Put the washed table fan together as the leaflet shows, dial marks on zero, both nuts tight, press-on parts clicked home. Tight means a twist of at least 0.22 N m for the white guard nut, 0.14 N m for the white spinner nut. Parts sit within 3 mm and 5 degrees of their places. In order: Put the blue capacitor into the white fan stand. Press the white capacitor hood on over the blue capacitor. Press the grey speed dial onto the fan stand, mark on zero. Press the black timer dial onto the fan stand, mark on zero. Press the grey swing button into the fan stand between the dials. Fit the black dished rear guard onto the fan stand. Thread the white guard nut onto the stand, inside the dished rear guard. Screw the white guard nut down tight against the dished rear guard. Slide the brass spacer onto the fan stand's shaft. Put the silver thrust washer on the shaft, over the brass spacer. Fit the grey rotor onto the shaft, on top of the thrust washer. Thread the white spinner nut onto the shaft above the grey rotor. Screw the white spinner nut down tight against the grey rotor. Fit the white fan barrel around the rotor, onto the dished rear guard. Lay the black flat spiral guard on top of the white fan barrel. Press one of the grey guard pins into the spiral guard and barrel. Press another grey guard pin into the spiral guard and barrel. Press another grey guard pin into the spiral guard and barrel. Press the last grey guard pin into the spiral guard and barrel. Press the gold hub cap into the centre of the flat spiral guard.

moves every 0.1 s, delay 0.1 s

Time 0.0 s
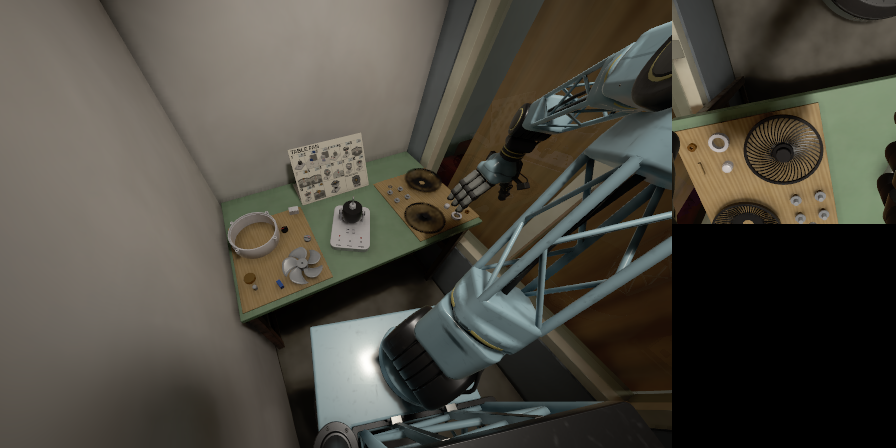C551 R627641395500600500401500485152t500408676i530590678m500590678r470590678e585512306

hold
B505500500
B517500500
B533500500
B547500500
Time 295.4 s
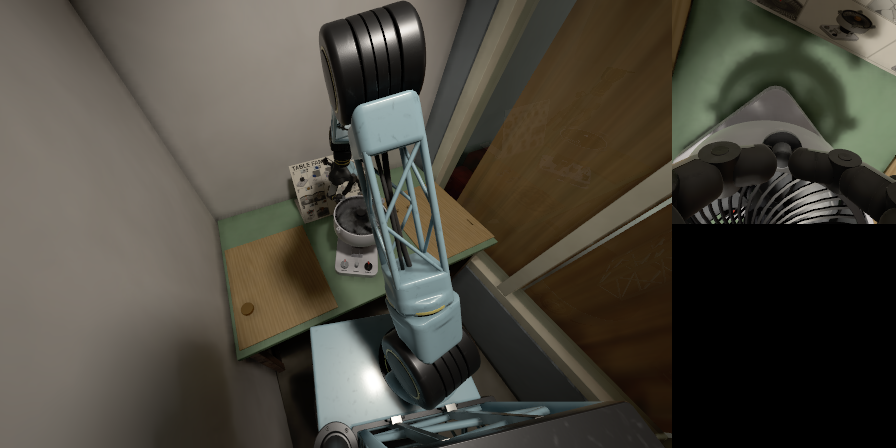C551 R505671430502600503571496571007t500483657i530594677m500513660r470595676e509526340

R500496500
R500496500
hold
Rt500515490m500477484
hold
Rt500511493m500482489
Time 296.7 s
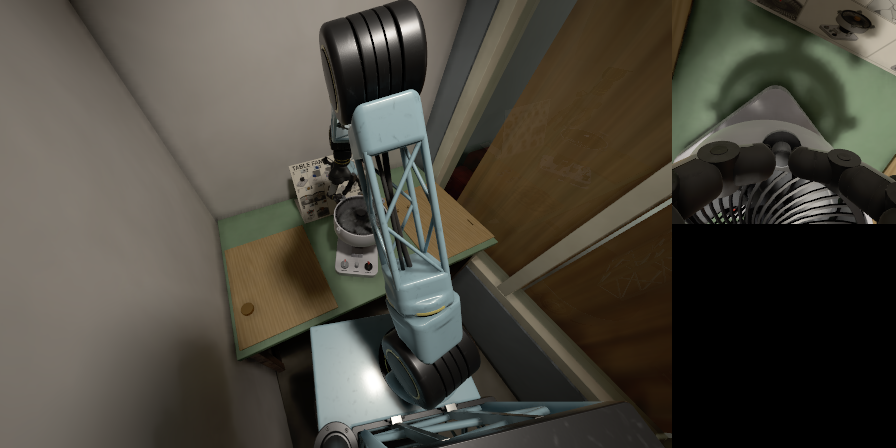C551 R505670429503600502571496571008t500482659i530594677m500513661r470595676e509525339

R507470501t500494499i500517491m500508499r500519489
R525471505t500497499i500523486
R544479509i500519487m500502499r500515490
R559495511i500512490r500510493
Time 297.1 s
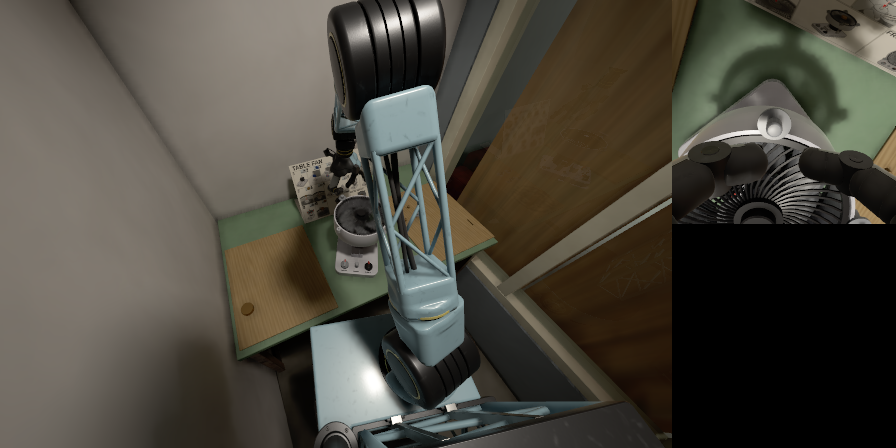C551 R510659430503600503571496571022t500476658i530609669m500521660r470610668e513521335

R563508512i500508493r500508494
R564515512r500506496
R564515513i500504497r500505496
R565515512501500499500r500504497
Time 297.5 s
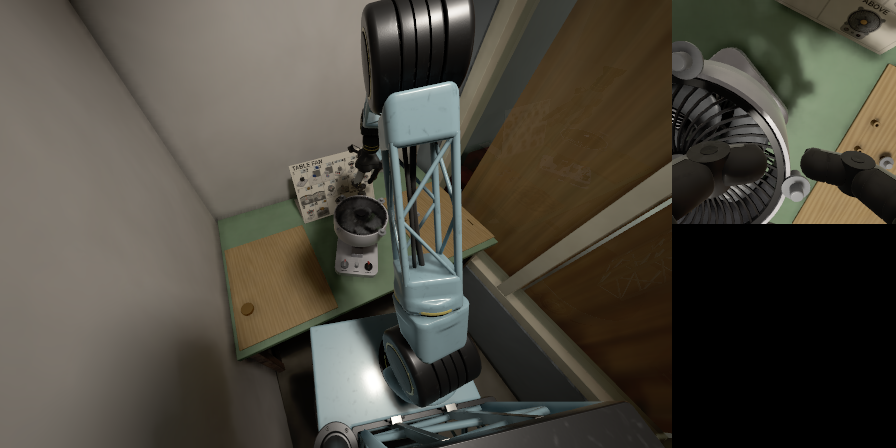C551 R534660435502600502571497571022t500476658i530623658m500522660r470620660e522522340

R565515512
R564515512
R564515512
R564516512
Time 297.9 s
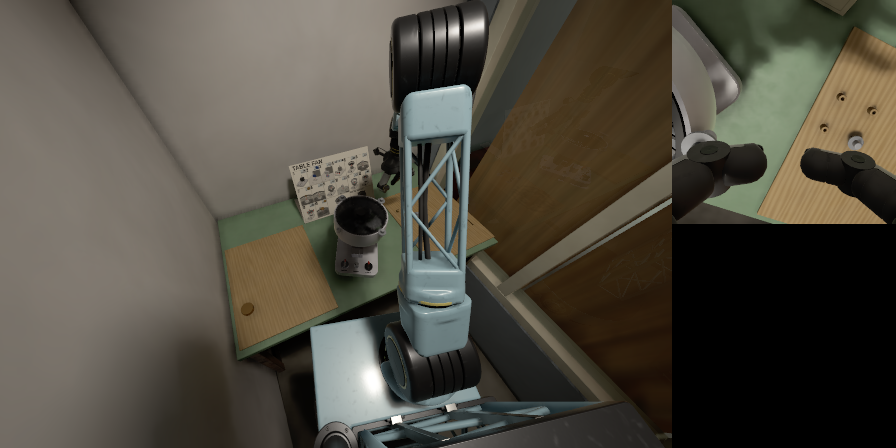C551 R561667440503600503570496571022t500476658i530625657m500522660r470625657e533527349

R564517512
R562523511501501499500
R557531511
R548542509
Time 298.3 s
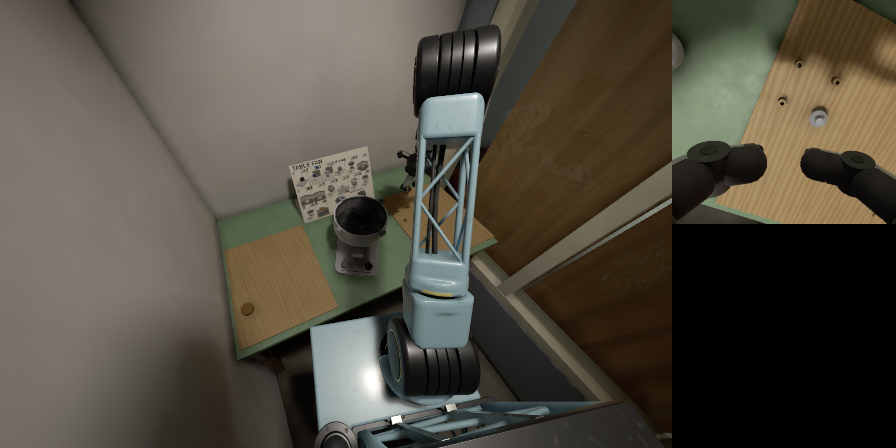C551 R587674444503600503571496571022t500476658i530625657m500522660r470625657e546535359

R539551507
R526557504
R515556503
R506547501
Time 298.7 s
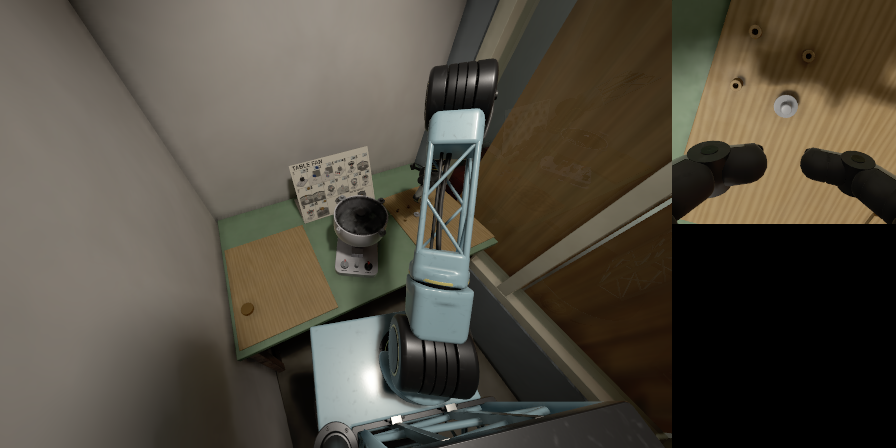C551 R604694447503600502571496570022t500476658i530625657m500522660r470625657e558548370

R501534501
R499517500
hold
hold
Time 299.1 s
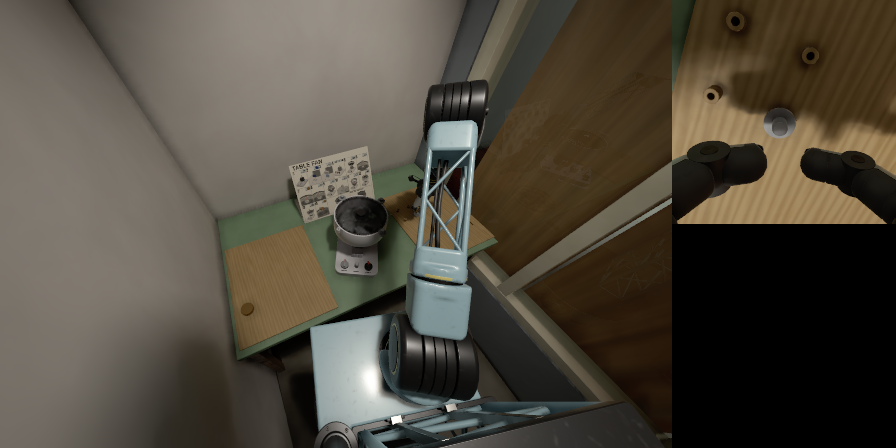C551 R606709448504600503571496570022t500476658i530625657m500522660r470624657e561557376

hold
hold
R500503500500488500500
R500507500500475500500
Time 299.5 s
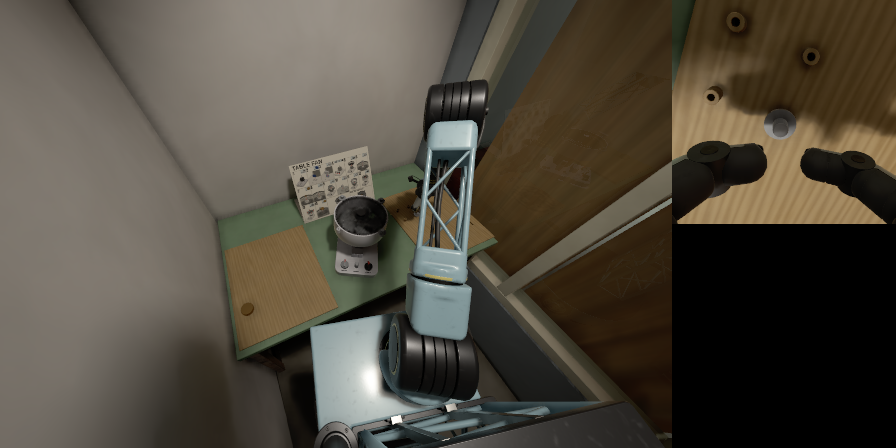C551 R605709448504600503571495570022t500476658i530625657m500522660r470625657e561557376

R500511499500465500500
R499512499501462500500
R499515500501469500500
R500517500500480500500
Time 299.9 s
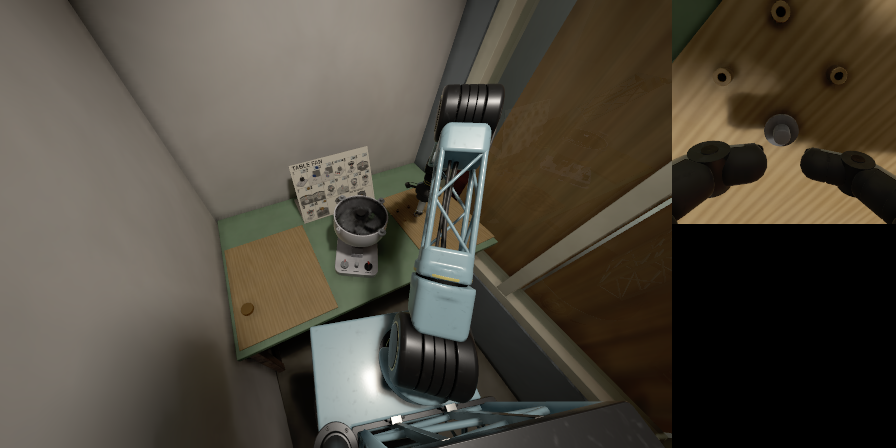C551 R605713448502600505534495594022t500476658i530625657m500522660r470624657e569557375

R500518500500490500500
R500515500t500502500m500498500
R500508499t500505500m500495500
hold
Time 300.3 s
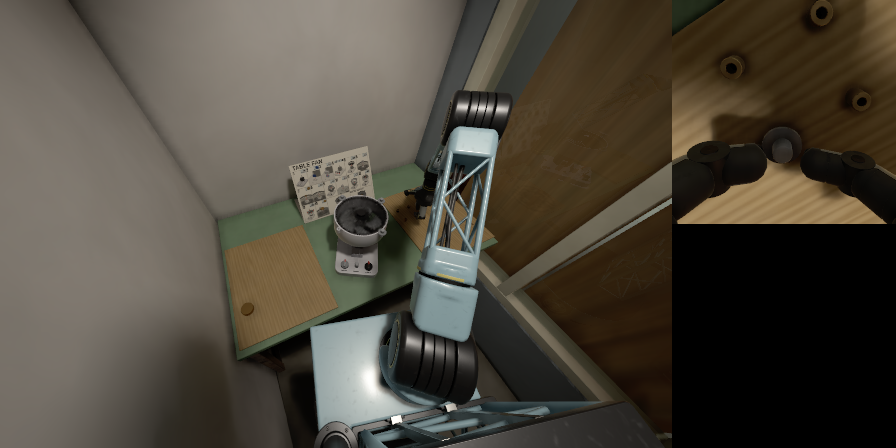C551 R605719448501600505515495599022t500476658i530625657m500521660r470624657e574562376

Rt500504500m500495500
Rt500503500m500495500
Rt500503500m500495500
Rt500503500m500495500
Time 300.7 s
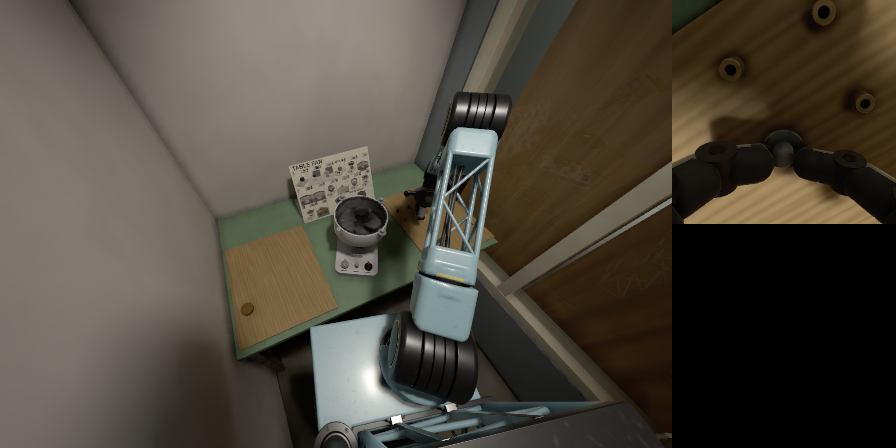C551 R605720448501600505516494599011t500481658i530625657m500516660r470625657e574562376

R500500500t500504500m500501500
Rt500501499i500499501m500496498r500499501
Rt500501498i500496503m500495497r500494505
Rt500502498i500495504m500493497r500493506
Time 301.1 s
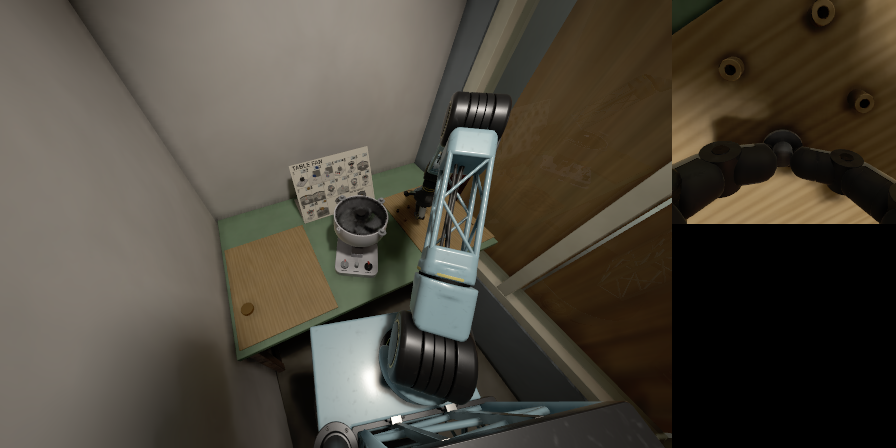C551 R605720448501600505516494599008t500483658i530625657m500515661r470624657e574562376

Ri500495504r500493506
Ri500493506r500494505
Ri500492506m500494497r500495504
Rt500504498i500492506m500493497
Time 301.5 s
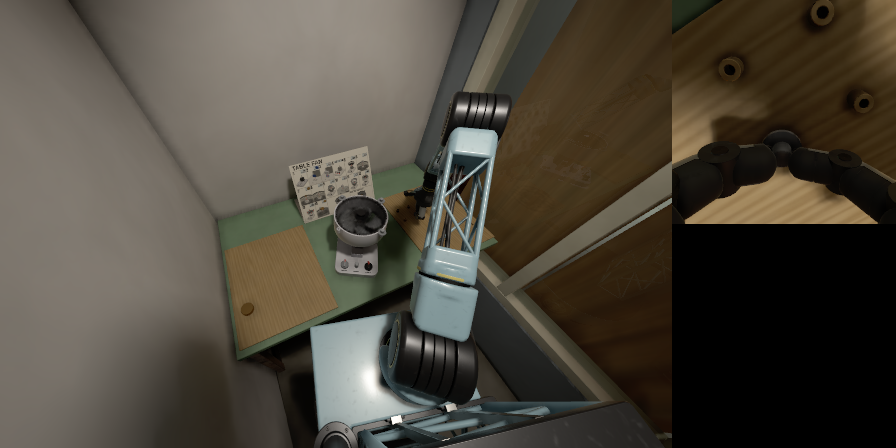C551 R605720448501600505516494599007t500483657i530619662m500513660r470617664e574562376

R500500500i500496503m500492496r500497502
R500497500i500495503m500491496r500497502
R500491500t500505498i500495503r500496503
R500478500t500506497i500495503m500490495r500495503
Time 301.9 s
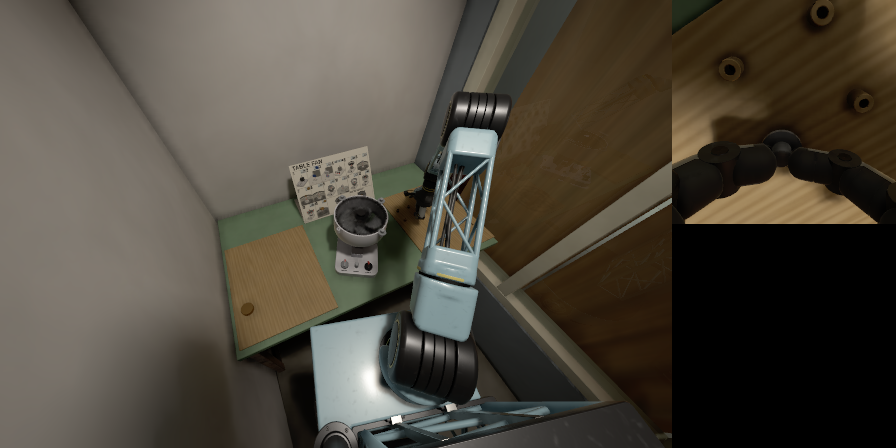C551 R605720448501600505516495599007t500483658i530612667m500513660r470612667e574562376

R499465499t500507496i500494504m500489494r500494503
R495450497500499500500i500493504m500488494r500496503e487468481
R491441495500498500500t500508496i500493504r500493504
R484437491499496500500
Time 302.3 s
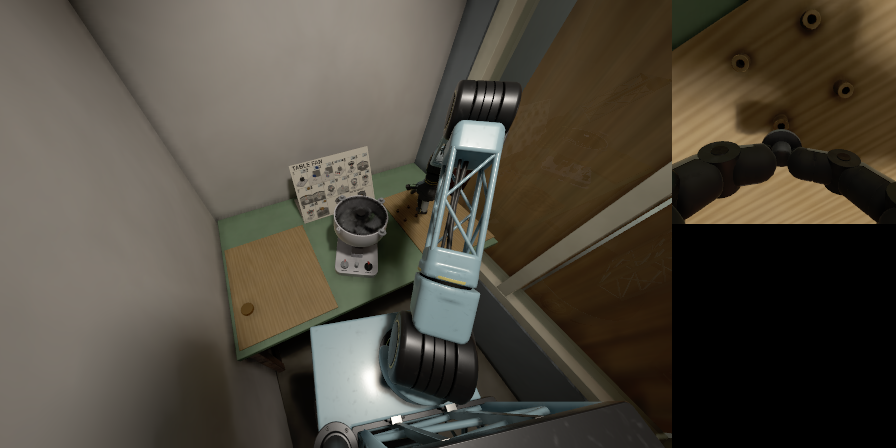C551 R604707447501600506515494599007t500482658i530604672m500513660r470607670e571553371

R477439486499495500500i500496502r500498501
R467445481499493500500i500496502m500488493r500498501
R460452477499491500500r500497501
R453461473498489500500i500497501r500497501
